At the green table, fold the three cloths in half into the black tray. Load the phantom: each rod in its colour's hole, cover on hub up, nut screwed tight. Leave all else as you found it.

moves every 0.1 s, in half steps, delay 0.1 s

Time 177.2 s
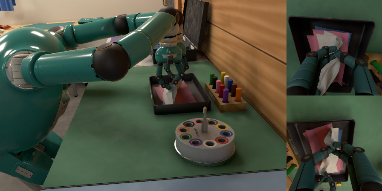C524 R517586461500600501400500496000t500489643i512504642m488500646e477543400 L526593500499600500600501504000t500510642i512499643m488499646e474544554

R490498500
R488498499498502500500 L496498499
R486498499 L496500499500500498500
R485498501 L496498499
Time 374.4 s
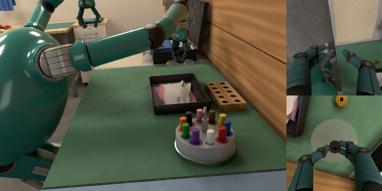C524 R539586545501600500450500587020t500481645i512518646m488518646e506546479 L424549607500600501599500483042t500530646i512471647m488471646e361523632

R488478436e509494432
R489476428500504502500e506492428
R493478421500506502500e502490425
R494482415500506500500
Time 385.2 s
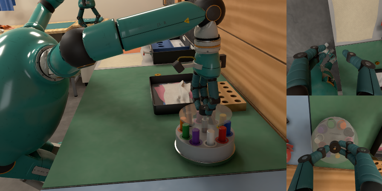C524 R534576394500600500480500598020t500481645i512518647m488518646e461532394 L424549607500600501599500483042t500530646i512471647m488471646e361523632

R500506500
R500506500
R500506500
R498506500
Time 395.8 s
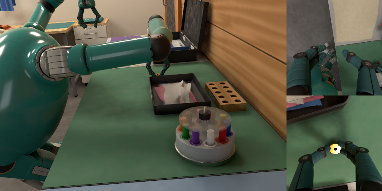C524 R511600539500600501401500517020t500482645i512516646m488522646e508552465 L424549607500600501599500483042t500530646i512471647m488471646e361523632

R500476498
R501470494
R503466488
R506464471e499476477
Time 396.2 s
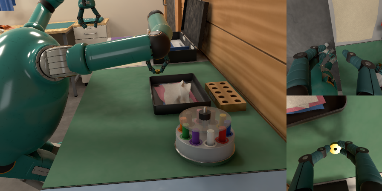C524 R511595538500600501401500517020t500482645i512516646m488522646e508550465 L424549607500600501599500483042t500530646i512471647m488471646e361523632

R508464455
R508464444
R509464442498498500500
R511468441
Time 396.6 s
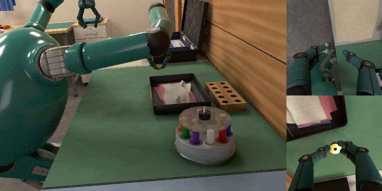C524 R513586526500600500401500516020t500482645i512516646m488522646e507545454 L424549607500600501599500483042t500530646i512471647m488471646e361523632

R512472437
R512476425500502500500
R515478415
R515482411498502500500
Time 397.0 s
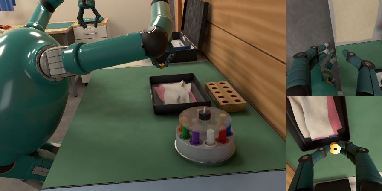C524 R516581512500600501401500517020t500482645i512516646m488522646e505543444 L424549607500600500599500483042t500530646i512471647m488471646e361523632

R514484409e466482423
R516486409500502500500e460478423
R516486409500502500500
R516488407
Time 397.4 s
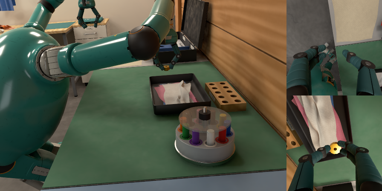C524 R519577490500600500402500519020t500482645i512516646m488522646e494538422 L424549607500600500599500483042t500530646i512471647m488471646e361523632

R516488409500502500500
R516486409
R516486409500502500500
R516486407
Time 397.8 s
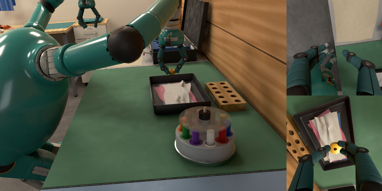C524 R522574469500600501402500520020t500482645i512516646m488522646e483535409 L424549607500600500599500483042t500530646i512471647m488471646e361523632

R516486407498502500500
R514486409t500520492m500481493
R516486409498502500500
R516488409e463498473
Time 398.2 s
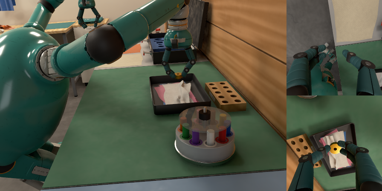C524 R525572451500600500402500521020t500482645i512516646m488522646e475533402 L424549607500600500599500483042t500530646i512471647m488471646e361523632

R516488409500502500500
R516486409500502500500
R514488409498502500500
R515490415498502500500
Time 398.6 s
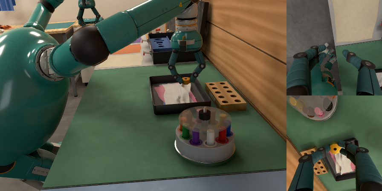C524 R529569428500600500403500522020t500482645i512516646m488521646e465531397 L424549607500600501599500483042t500530646i512471647m488471646e361523632

R513492423
R510496435
R509498442
R510498447
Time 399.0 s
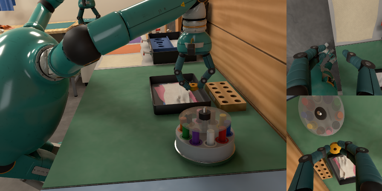C524 R531568413500600500403500523020t500482645i512516646m488521646e462531395 L424549607500600501599500483042t500530646i512471647m488471646e361523632

R509498449
R509500449
R509500449
R508500453
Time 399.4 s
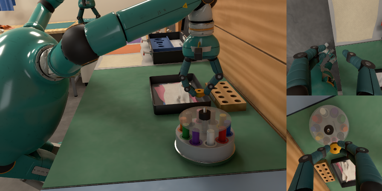C524 R533568401500600500403500523020t500482645i512516646m488521646e462531395 L424549607500600501599500483042t500530646i512471647m488471646e361523632

R507500459
R505498466
R503498476
R501500488
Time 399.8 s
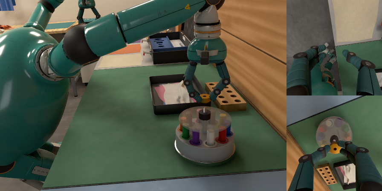C524 R534567394500600500403500523020t500482645i512516646m488521646e463531396 L424549607500600501599500483042t500530646i512471647m488471646e361523632

hold
hold
hold
R500500500
R500504500
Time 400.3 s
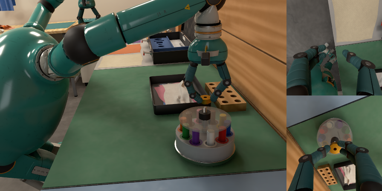C524 R534568393500600500403500523020t500482645i512516646m488521646e463531396 L424549607500600501599500483042t500530646i512471647m488471646e361523632

R500506500
R502506500
R502506500
R500504502
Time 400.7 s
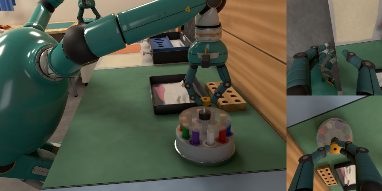C524 R534569393500600500403500523020t500482645i512516646m488521646e463531396 L424549607500600501599500483042t500530646i512471647m488471646e361523632

R500502502e498508498
R500502500
hold
hold
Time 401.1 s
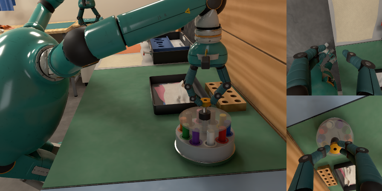C524 R534570393500600500403500523020t500482645i512516646m488521646e463532395 L424549607500600501599500483042t500530646i512471647m488471646e361523632

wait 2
R500502500
R500504500
R500504500
R500504500
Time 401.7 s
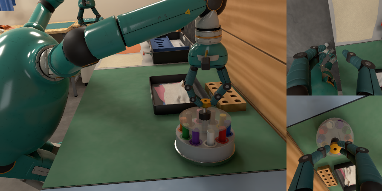C524 R534570393500600500403500523020t500482645i512516646m488521646e463532395 L424549607500600501599500483042t500530646i512471647m488471646e361523632

R500504500
R500500500
hold
hold
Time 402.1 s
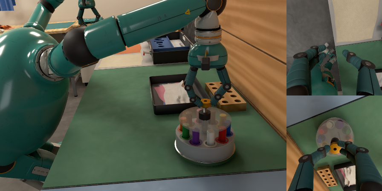C524 R534570393500600500403500523020t500482645i512516646m488521646e463532395 L424549607500600501599500483042t500530646i512471647m488471646e361523632

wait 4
R498500498502502498500
R498502498504502499500
R498502498506500499500
R500500498506500499500
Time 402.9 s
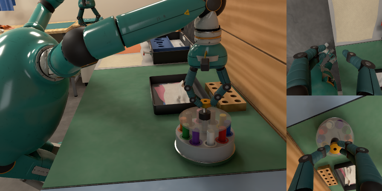C524 R534570393501600502403500524020t500482645i512516646m488521646e462532395 L424549607500600501599500483042t500530646i512471647m488471646e361523632

R500502498507500497500
R498502498507500497500
hold
hold
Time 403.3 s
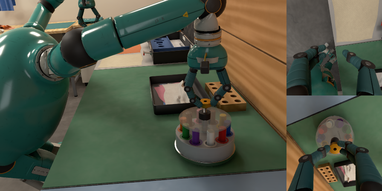C524 R534571393502600507403500524020t500482645i512516646m488521646e461532394 L424549607500600501599500483042t500530646i512471647m488471646e361523632

hold
hold
R500500500i500485494
hold
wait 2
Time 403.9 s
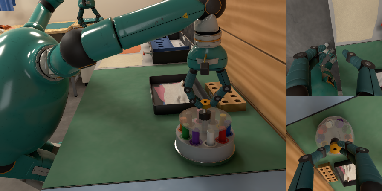C524 R534571393502600507403500524020t500482645i512516646m488521646e461532394 L424549607500600501599500483042t500530646i512471647m488471646e361523632

R500502500
hold
R500504502
R500504502
R500504500
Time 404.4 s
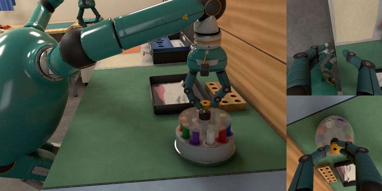C524 R534572393502600507403500524020t500482645i512516646m488521646e461532394 L424549607500600501599500483042t500530646i512471647m488471646e361523632

R502504500
R502504500
R500504500
R500504500m500480492
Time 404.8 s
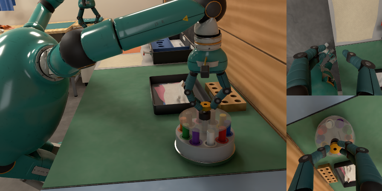C524 R534573393502600507403500524020t500482645i512516646m488521646e461532394 L424549607500600501599500483042t500530646i512471647m488471646e361523632

R500504500
R500504502
R500506502
R500500500
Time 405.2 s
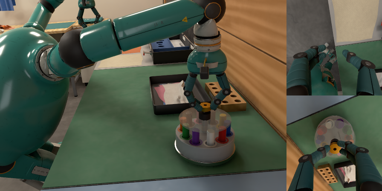C524 R534573393502600507403501524020t500481646i512515646m488521646e461532394 L424549607500600501599500483042t500530646i512471647m488471646e361523632

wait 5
Rt500513495i500492497m500488496
R502500502t500502500i500498500m500498500
Rt500499500i500501500m500501500
Rt500498500i500502500m500502500
Rt500497500i500503500m500503500
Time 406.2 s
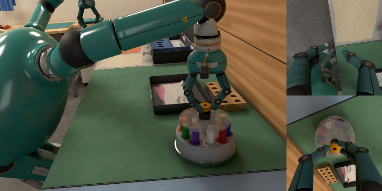C524 R534573393502600507403500524024t500479646i512517646m488523646e461532394 L424549607500600501599500483042t500530646i512471647m488471646e361523632

Rt500493500i500508500m500506500
Rt500492499i500510500m500507500
Rt500495499i500509500m500504500
Ri500504500m500500501
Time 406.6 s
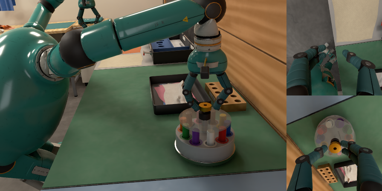C524 R534573393502600507403500523039t500472645i512526646m488529646e461532394 L424549607500600501599500483042t500530646i512471647m488471646e361523632

Rm500498500
hold
hold
R500502500498496502500
R500502500496494501500
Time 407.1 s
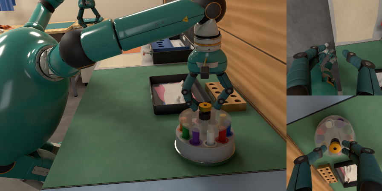C524 R534573393501600506403500522038t500472645i512527646m488527646e461532394 L424549607500600501599500483042t500530646i512471647m488471646e361523632

R500502502494494501500
R500502502493494503500
R500502502493494503500
R500502502494494501500
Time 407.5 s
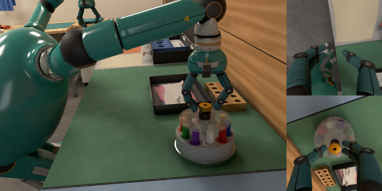C524 R534574393500600502402500518038t500472645i512527646m488527646e462532394 L424549607500600501599500483042t500530646i512471647m488471646e361523632

hold
R500500500
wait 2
Rt500504500i500495500m500495500
hold
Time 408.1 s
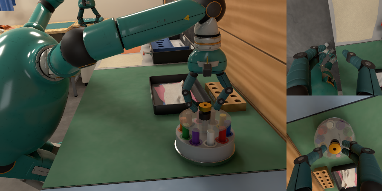C524 R534574393500600500401500516038t500472645i512527646m488527646e462532394 L424549607500600501599500483042t500530646i512471647m488471646e361523632

Rt500504500
Rt500504500i500495500m500495500
Rt500504500i500496500m500496500
Rt500504500i500495500m500496500
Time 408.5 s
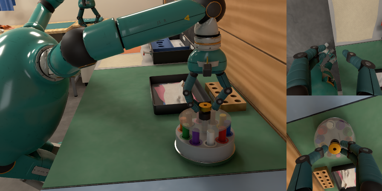C524 R534574393500600500401500516029t500476645i512522646m488522646e462532394 L424549607500600501599500483042t500530646i512471647m488471646e361523632

Rt500504500i500495500m500501500
Rt500499500m500501500
Rt500501500i500499500m500499500
Rt500509497i500494498m500492498
Rt500517494i500489496m500486496
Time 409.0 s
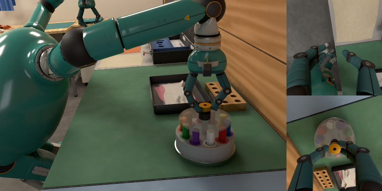C524 R534574393500600500401500516024t500479646i512518647m488521647e462532394 L424549607500600501599500483042t500530646i512471647m488471646e361523632

hold
Ri500489496m500487496
Rt500516494i500488496
Rm500486496
hold
Rt500517493m500486495
R500500500500508500500i500488495
R500500500500524500500t500518493i500487495m500485495
R500502500500540500500
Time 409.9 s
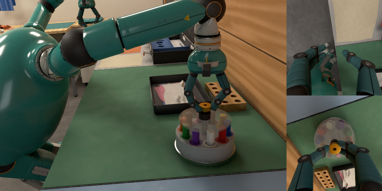C524 R534574393500600500403500525021t500480645i512517646m488520647e462532395 L424549607500600501599500483042t500530646i512471647m488471646e361523632

R500502500500554500500t500519492
R502504500500562500500i500487495m500484494
R502504500500564500500t500521491i500485494m500483494
R502502500500564500500
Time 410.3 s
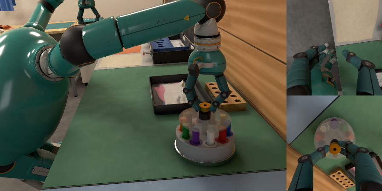C524 R534574393500600500423500564021t500481645i512517646m488520647e461531395 L424549607500600501599500483042t500530646i512471647m488471646e361523632

R502502500500564500500
R502504500500564500500
R502504500500562500500
R504502501500562500500
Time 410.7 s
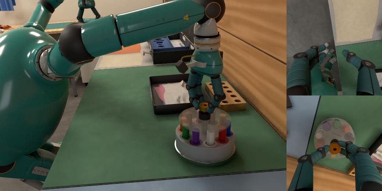C524 R533574393500600500456500590021t500481645i512517646m488520647e461530395 L424549607500600501599500483042t500530646i512471647m488471646e361523632

R504504501500564500500
R504504501500564500500
R504504499500564500500
R504504499500564500500
